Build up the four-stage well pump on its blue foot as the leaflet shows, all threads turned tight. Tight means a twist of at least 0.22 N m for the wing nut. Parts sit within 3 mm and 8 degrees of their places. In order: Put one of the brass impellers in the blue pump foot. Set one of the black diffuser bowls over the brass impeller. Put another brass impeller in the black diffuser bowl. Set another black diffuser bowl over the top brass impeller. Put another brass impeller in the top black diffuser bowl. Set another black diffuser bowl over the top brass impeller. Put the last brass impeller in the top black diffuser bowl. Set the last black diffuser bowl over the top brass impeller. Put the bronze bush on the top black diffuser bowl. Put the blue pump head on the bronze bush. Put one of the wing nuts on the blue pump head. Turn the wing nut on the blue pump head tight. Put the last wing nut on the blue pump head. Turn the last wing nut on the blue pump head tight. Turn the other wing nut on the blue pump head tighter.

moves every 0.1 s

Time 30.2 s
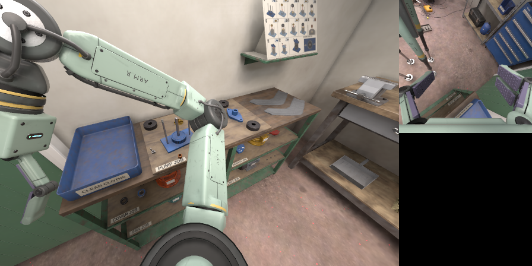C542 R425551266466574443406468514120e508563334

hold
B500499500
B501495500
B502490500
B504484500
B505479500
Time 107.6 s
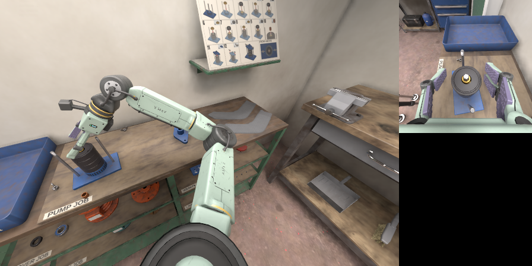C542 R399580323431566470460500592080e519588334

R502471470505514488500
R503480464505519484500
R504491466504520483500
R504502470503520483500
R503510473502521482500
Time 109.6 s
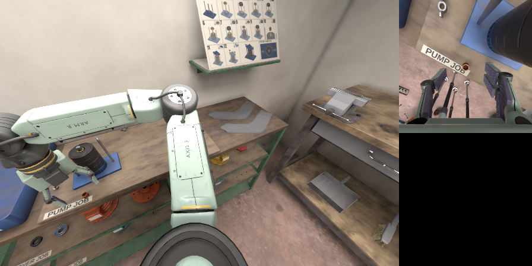C542 R402609298500600500553500585077e487550330

R500520502500500501460
R500514501500500500460
R500508500500500500460
R500503500500500500460
R500500500500500500460
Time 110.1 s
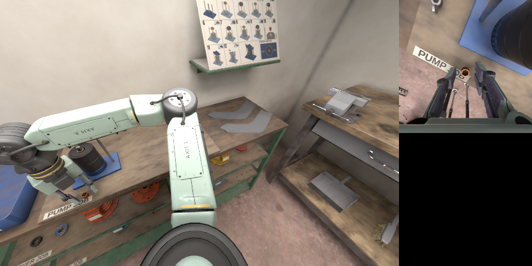C542 R402614298500600500554500584035e487553331

R500499500500500500460
hold
hold
R500485500500499500500
R500469500500498500500
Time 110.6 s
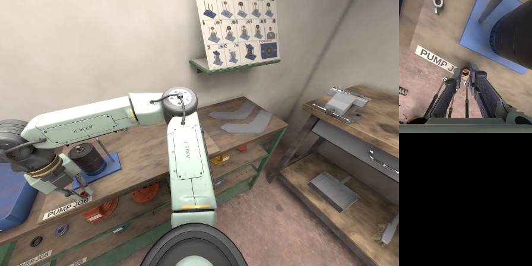C542 R402610298500600500553500585016e487552330

R499455501500497500500
R499450502500496500500
R499449508500495500500
R498450515500494500500
R497457525500494499500
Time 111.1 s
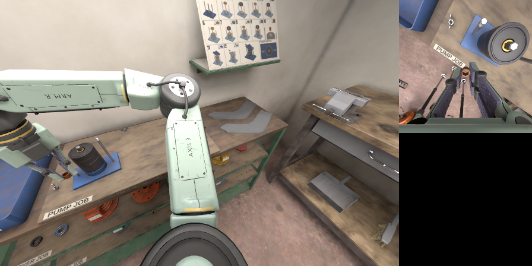C542 R402585302499600500545501589016e488542327

R495463534500494499500
R493472542501494500500
R493479544501495500500
R495489535501496500500
R496497525
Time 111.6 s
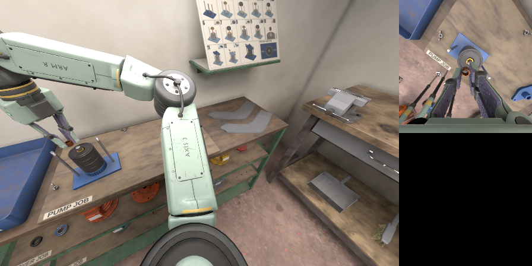C542 R399573320500600500538500593016e485540325

R498501513501499500500
hold
hold
hold
hold
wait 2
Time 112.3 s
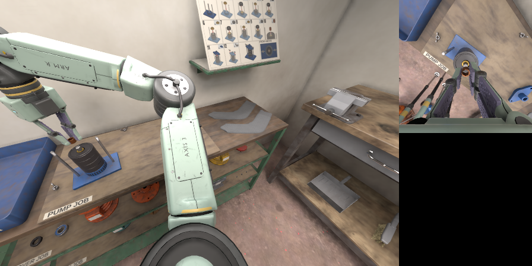C542 R399573324500600500537500593016e484540325

R500510500
R499519500500501501500
R499520501e504513507
R500515500
R500513500
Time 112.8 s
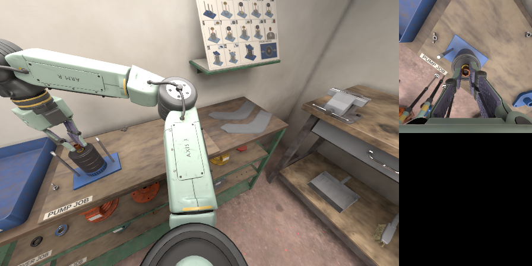C542 R398581324499600500538500593016e486545327

R500513500
R500508500
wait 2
R500503500500500500540
R500502500500500500540
R500502500499500500540
R500498500499500500540
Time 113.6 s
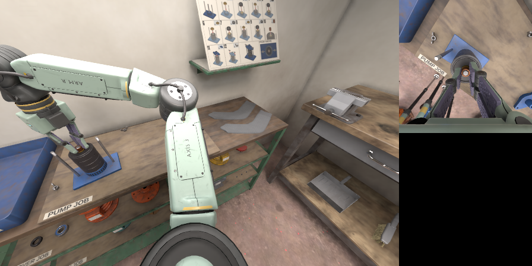C542 R398583324499600500538500593016e486546328

R500484500500501501540
R500468500501503502540
R502461501502507504540
R506468504504510506540
R516480511505514508540
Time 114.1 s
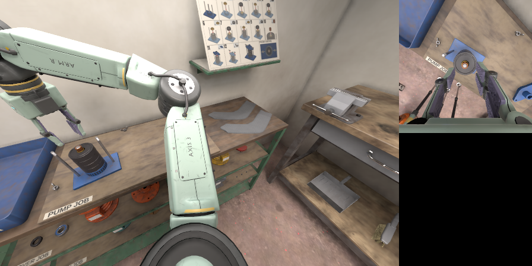C542 R399570325493600504546500589049e489539325

R526493517506516509500
R533501522506516510500
R536506524507516509500
R539509525507516508500e550516502
R539510524507516508500e545526504
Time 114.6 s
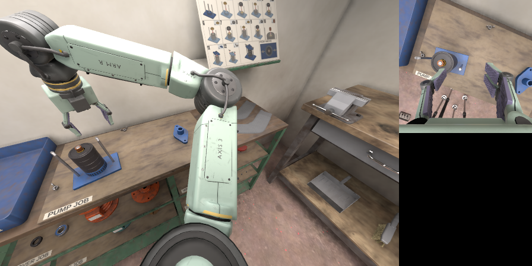C542 R416570335480596519569500572080e513540325

R540511526508517508500e546523499
R540511526509517507500
R540511525509516505500
R541512526510516505500
R541512526510516505500
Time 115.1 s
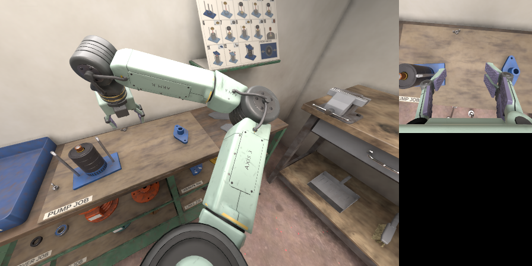C542 R437576349477588541587500549080e537549321

R541511525510517505500
R540512525510517504500e531510484
R539513525511517503500e528510485
R539515524511517502500
R537515523511516501500
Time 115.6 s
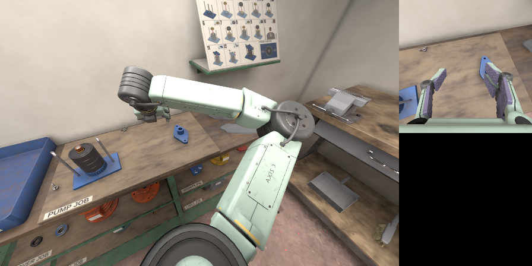C542 R458582362487577562598500520080e554554313

R535517521511516501500
R534520521512516501500
R531525519512517500500
R527527516511516499500
R517527510509513499500
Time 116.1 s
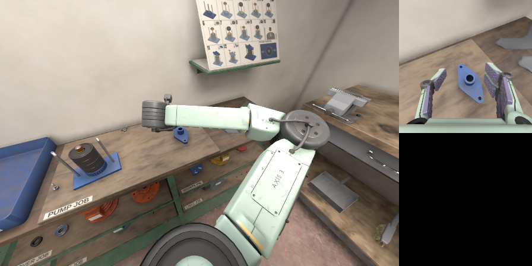C542 R475594372507563578600500491080e560557309

R509524505506510499500e492499507
R503515502503505499500e491495505
Re496495501
hold
R500500499500500500500
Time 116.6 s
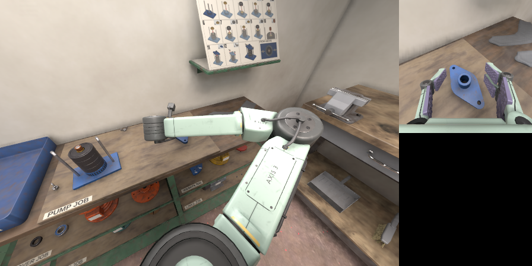C542 R477600373514558580598500482080e557556310

hold
hold
hold
R499509502499500500460
R498518503499500500460
R498520502499500500460
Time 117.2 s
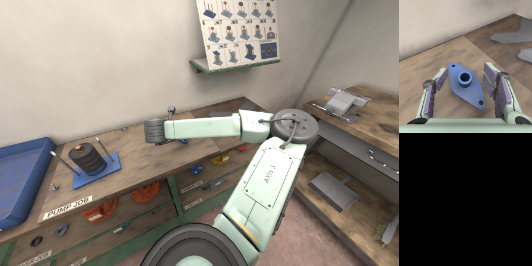C542 R477605374514558580598500482072e557558311

R499515500500500500460
R500508499500500500460
R500502500500500500464
R500500500
hold
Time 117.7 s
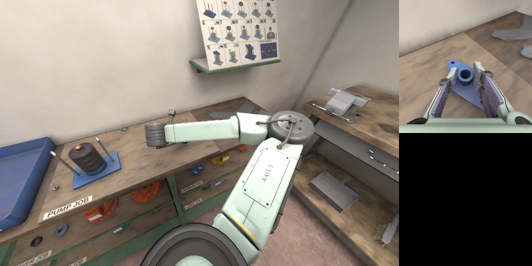C542 R477607374515558580598500482033e556560312

hold
R500483500500496500500
R499466500500492500500
R495454497501487501500
R489454493501483500500
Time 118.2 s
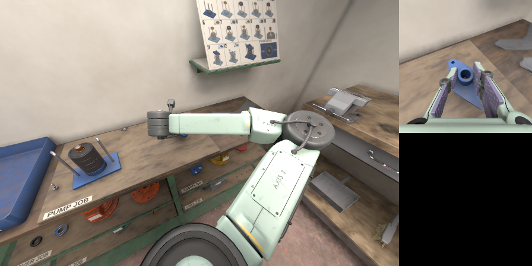C542 R475595373503559580600500496033e561557307

R482461488502481500500e513489481
R475468484502481500500
R469473480501480500500
R467475479501480500500
R465476478501480500500
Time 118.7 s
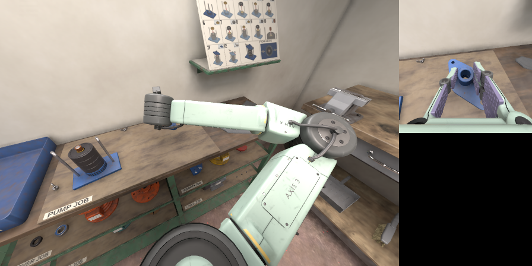C542 R461580364475559577595500531033e565554301

R464478477501481500500
R462480476500481500500
R461481475500480501500
R461481474501480501500
R460481473501480501500
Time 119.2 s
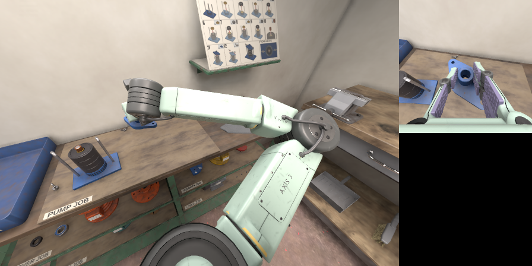C542 R441571351450559563578500562033e561554306

R460482473501480500500
R460482473500480500500
R461483473500480500500
R462484474501481501500
R464488475501481501500
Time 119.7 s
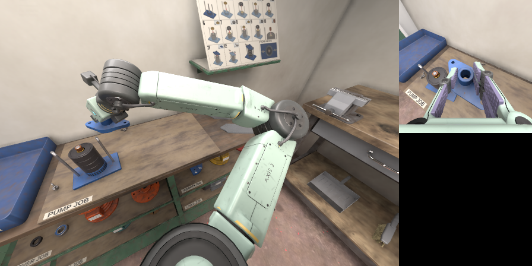C542 R421563338431559543552499585033e550553315

R464489475500480501500
R465492476500480501500
R468495477500481501500
R473501480500481500500
R476506482500481500500
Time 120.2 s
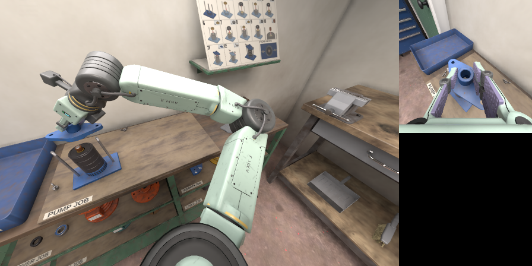C542 R404562326421559515519500598033e537558324

R484513488500484501500
R492516493500489501500
R498511497500494501500
hold
hold
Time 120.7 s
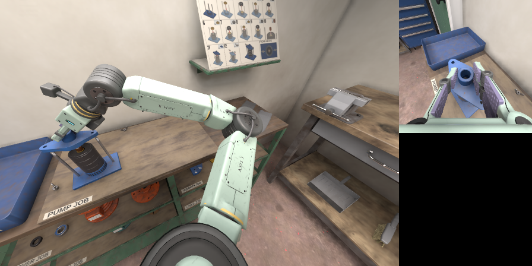C542 R400567323419558504505500600033e533567328

hold
hold
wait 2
R500504501501500500500
R499510502501499499500
R499512501
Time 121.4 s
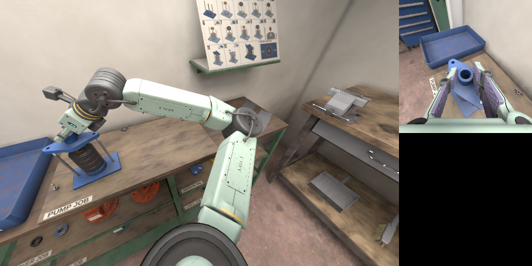C542 R400570324420559504504499600033e533567328

R500509500
R501509499
R501510500
R501510500
R501509500
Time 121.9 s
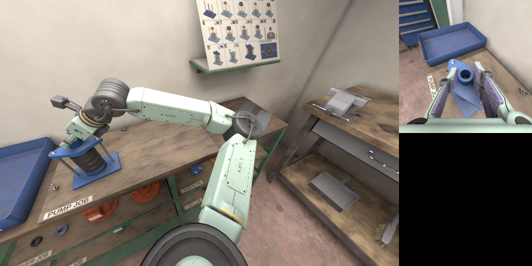C542 R400576324419559504504499600033e534570328

R501506500
hold
hold
hold
R500501500500500499514
hold
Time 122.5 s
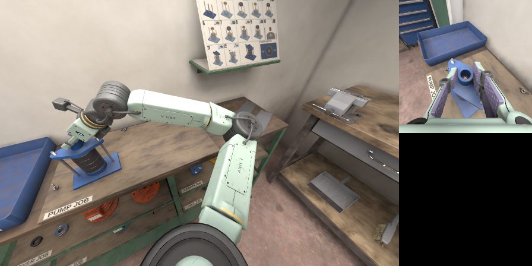C542 R400577324420559504504499600035e534571328

R500500500
R500496500
R500482500
R500468500
R499462500500498498500
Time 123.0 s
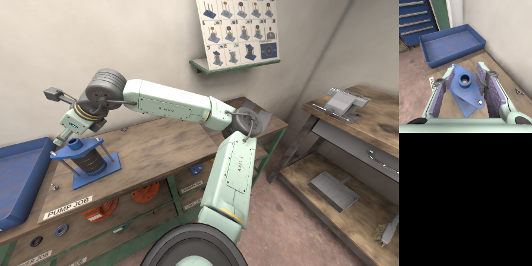C542 R400570324420559504504499600047e533567328

R500467502500496495500
R500483512501493491500
R500501523502491488500
R500514533502489486500
R501520537503489486500
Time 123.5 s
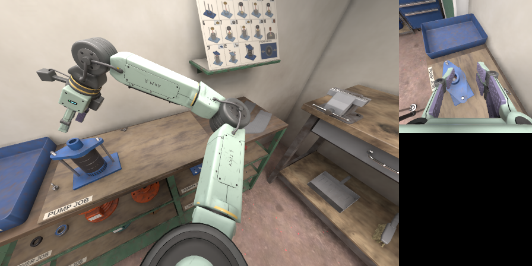C542 R400565334433574494488498599047e523561330

R502523538504489485500
R502524539504489485500
R501523539505489485500
R501523539506489486500
R501523538507489486500
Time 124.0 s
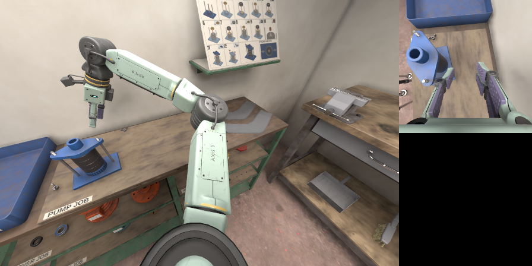C542 R401578354456589488467496594047e507559333

R501525538508489486500
R501526537509488487500
R501527536509488487500
R501527534510489487500
R501530533511488487500
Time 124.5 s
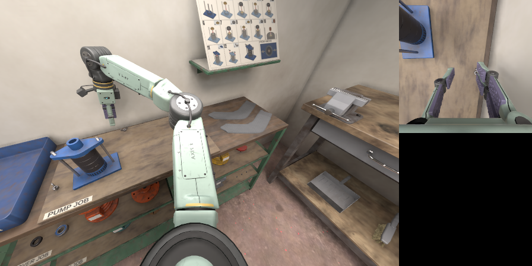C542 R401591373480598495446493584047e490557332

R501533530511488488500
R501535526511489489500
R500532518510491491500
R500526509508493494500
R500516503505496497500
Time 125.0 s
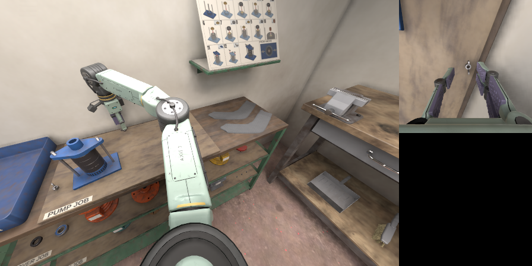C542 R402607382496600508431491572047e481561332

hold
hold
hold
hold
R500500501500500500479
hold
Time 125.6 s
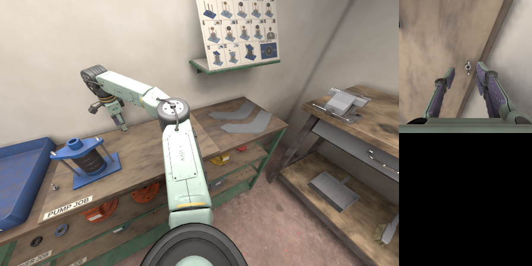C542 R402607382496600509431491572043e481561332

R500500500
hold
hold
hold
R499505502
R497514506500499500500
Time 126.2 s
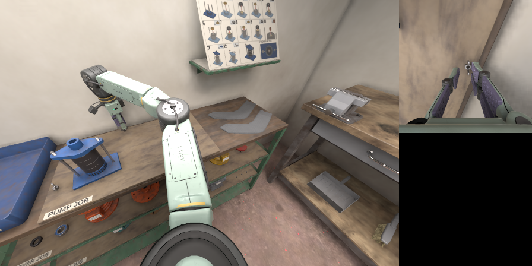C542 R402608382496600509431491572026e481562332

R496519506
R497517503
R499511501
hold
R500501500
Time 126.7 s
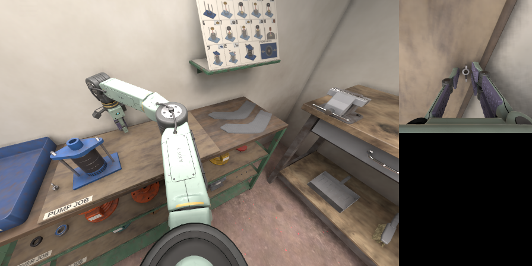C542 R401615384496600509431491571026e480565333

hold
hold
R500500500500500500474
hold
hold
hold
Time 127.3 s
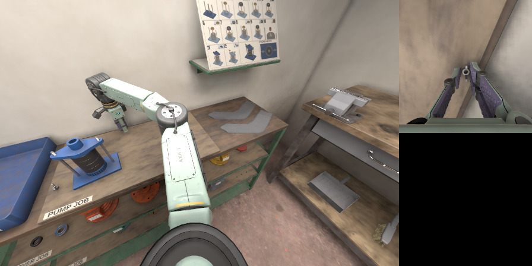C542 R401615384496600509431491571016e480565333

hold
hold
hold
hold
R501493497500496500500
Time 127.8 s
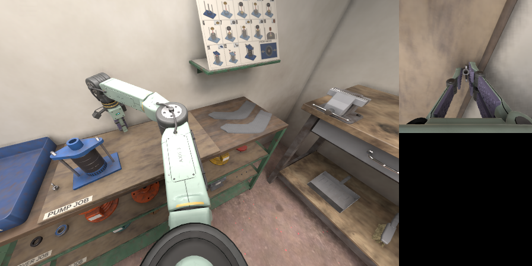C542 R401615384496600509431491571013e480565333

R502479491500490500500
R504467481500481500500
R506462470500470500500
R508462463500462500500
R509462460499459499500
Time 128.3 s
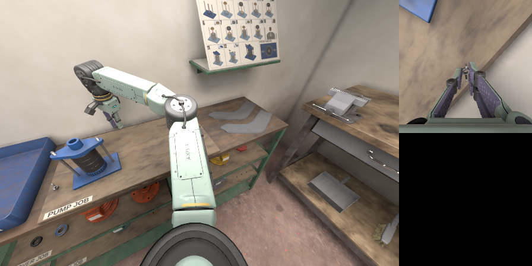C542 R403599373492599507408490538013e488558332

R508462460499460499500
R508463461499460499500
R508462460499459499500
R509462460499459499500
R508463460499458499500
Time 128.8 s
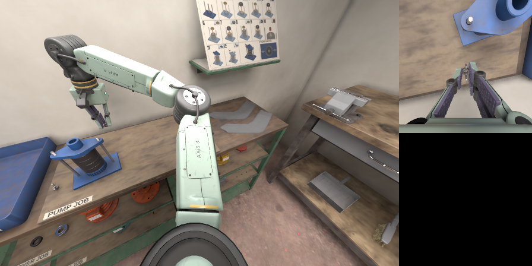C542 R407580352491600501406491468013e495551331

R508465460499455500500
R508473461499453500500e502491496
R508487465499452499500e501495498
R506501473499456499500e501503501
R503515485499466500500
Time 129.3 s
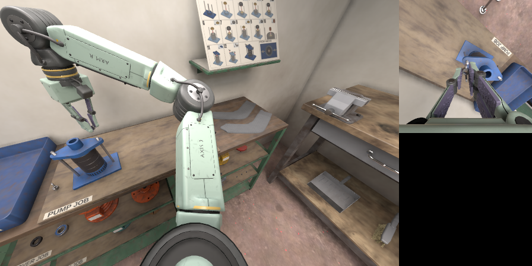C542 R411569334494600494459492409013e496548330

R501517495499480500500
R500510498500490500500
R500502499
hold
hold
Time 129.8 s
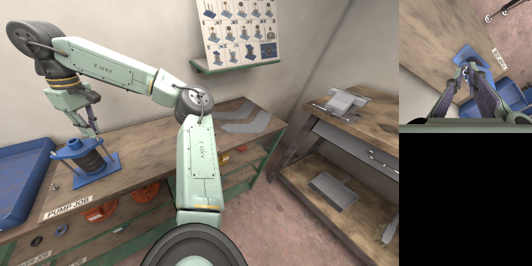C542 R411574332495600492477491403013e496551331

hold
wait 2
R499503501500500499500
R499506501499500498500
R499508501
R500508500
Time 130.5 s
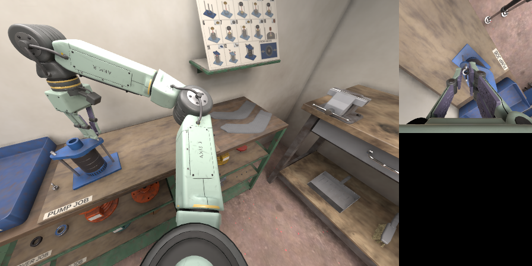C542 R411576333497600492476491403013e495552331

R500508500
R500508500501502500500
R500506500505510498500
R500502499508521496500
R500502500506539495500
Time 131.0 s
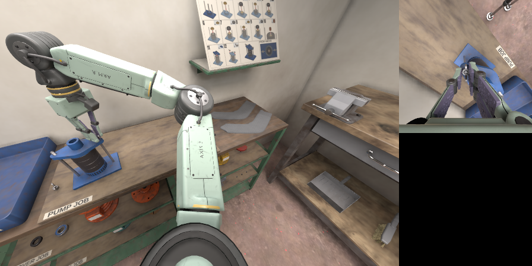C542 R411578333498600498462498407013e496550331

R501502500502553498500
R501502501500560500500
R501502501500562500500
R502502501500563500500
R502502501500562500500
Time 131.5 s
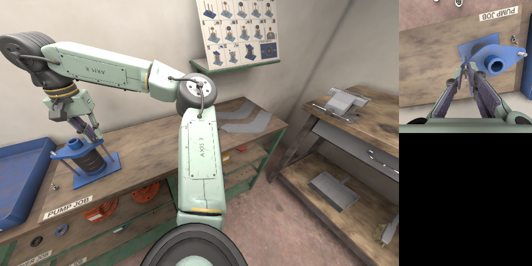C542 R411579332500600500403500474013e498542327

R502502501500562500500e503491496
R502502500500563499500e501496498
R502502500500563500500e501500500
R502502500500563500500e501499499
R502502500500562500500e501500500
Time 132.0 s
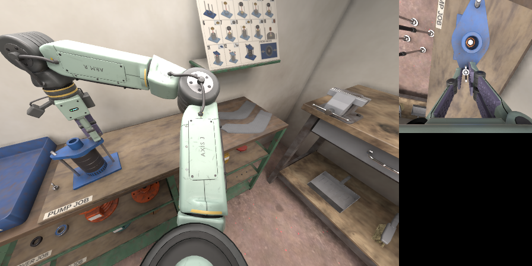C542 R411579332499600501442499581013e499539326

R502502500500562500500e500503502
R502502500499563500500e500501501
R502502500499563499500e500500500
R502502500500563499500e500498499
R501502500500563499500e499503501
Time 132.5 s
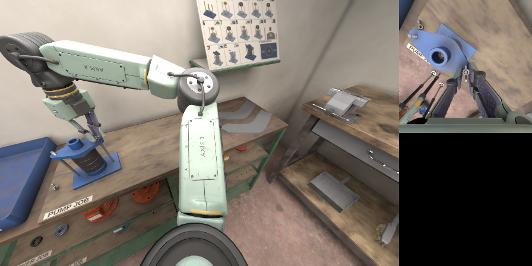C542 R411579332499600500536500593013e499539326

R501502500500563499500e500499499
R501502500499563499500e499501501
R501502500499562500500e500500500
R501502500500563500500e499503502
R501502500500562500500e500499499
